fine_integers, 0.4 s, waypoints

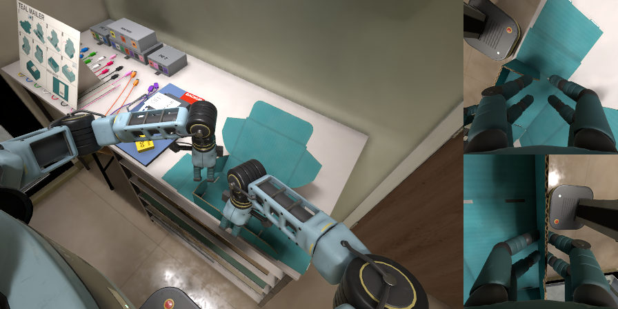R 405 -21 908, -14 -2 -99, -99 -6 14, 0, tips 19 -6 128, 19 6 128, -19 7 128, -19 -6 127. L 463 138 963, 1 1 -100, 82 57 1, 24, tips 18 20 130, 19 -20 130, -19 -19 130, -19 20 130. Base. Camera 177 -160 1591, 49 36 -80, 62 -78 3
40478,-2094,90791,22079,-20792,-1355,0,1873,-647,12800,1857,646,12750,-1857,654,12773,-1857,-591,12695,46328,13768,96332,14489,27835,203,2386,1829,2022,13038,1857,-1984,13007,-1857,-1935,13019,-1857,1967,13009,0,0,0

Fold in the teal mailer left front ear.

40481,-2088,90778,22091,-20765,-1395,0,1874,903,11954,1857,-2199,10700,-1857,-2241,10575,-1857,2523,10189,47393,14857,96873,1140,31384,1035,2561,1829,2101,13099,1857,-2073,13084,-1857,-2103,13087,-1857,2104,13086,3,-6,1
